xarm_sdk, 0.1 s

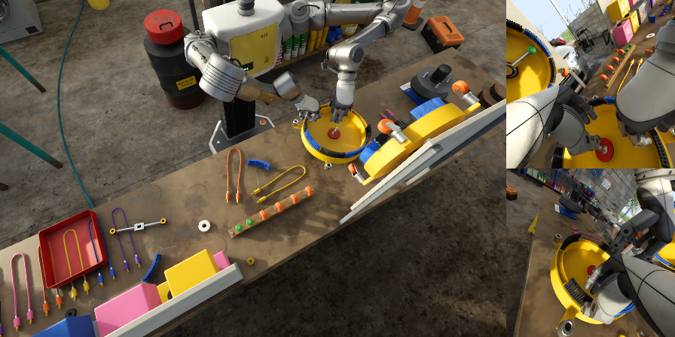R 442 102 125, 2 4 -100, 62 78 5, 22, tips 15 30 134, 26 69 135, 7 69 135, -11 45 65. L 519 163 196, 0 0 -100, -87 49 0, 29, tips 15 -28 134, 26 -73 135, 7 -73 135, -11 -44 71. Base. Camera 939 -448 1024, -39 21 -90, 48 88 0
right.set_servo_cartesian([441.9, 101.7, 125.1, 177.4, -0.7, 141.6])
right.set_gripper_position(182)
right.move_thumb(15.2, 30.3, 133.9)
right.move_index(25.7, 68.8, 135.3)
right.move_middle(7.3, 68.7, 135.5)
right.move_ring(-11.0, 44.9, 64.9)
left.set_servo_cartesian([519.4, 162.8, 195.6, -180.0, 0.0, -119.2])
left.set_gripper_position(235)
left.move_thumb(14.9, -28.1, 134.0)
left.move_index(25.9, -72.6, 135.3)
left.move_middle(7.2, -73.3, 135.1)
left.move_ring(-10.5, -43.6, 70.8)
base.move(0.0, 0.0, 0.0)

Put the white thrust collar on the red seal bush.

right.set_servo_cartesian([444.3, 96.7, 147.8, 177.4, -0.9, 141.4])
right.set_gripper_position(193)
right.move_thumb(15.0, 30.8, 133.9)
right.move_index(25.7, 69.5, 135.4)
right.move_middle(7.3, 70.6, 135.5)
right.move_ring(-11.0, 43.4, 70.3)
left.set_servo_cartesian([519.2, 162.7, 195.8, -180.0, 0.0, -119.2])
left.move_thumb(14.9, -27.8, 134.0)
left.move_index(25.9, -72.5, 135.4)
left.move_middle(7.3, -73.0, 134.8)
left.move_ring(-10.5, -44.2, 70.4)
base.move(0.1, 0.0, 0.0)
